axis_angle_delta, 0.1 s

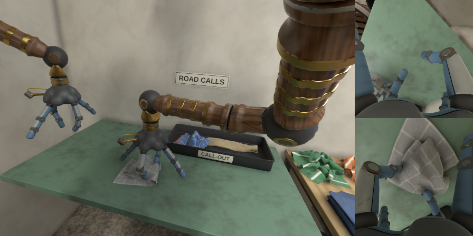R 515 40 27, 1 0 -100, 100 -6 1, 83, tips 0 -51 178, 136 0 166, 0 51 178, -135 0 166. L 517 428 147, 0 0 -100, 11 99 0, 55, tips 0 37 179, 146 0 157, 0 -37 179, -146 0 157. Base. Camera -42 -196 485, 90 22 -36, 26 -96 6

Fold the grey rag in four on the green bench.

right position: 0.0 0.0 1.5; rotation: 0.61 0.31 0.73 0.7; gripper: 8.3; thumb: 0.0 0.0 0.0; index: 0.5 0.0 -0.5; middle: 0.0 0.0 0.0; ring: -0.3 0.0 -0.3
left gripper: 5.5; thumb: 0.0 0.0 0.0; index: 0.0 0.0 0.0; middle: 0.0 0.0 0.0; ring: 0.0 0.0 0.1
base: 0.0 0.0 0.0
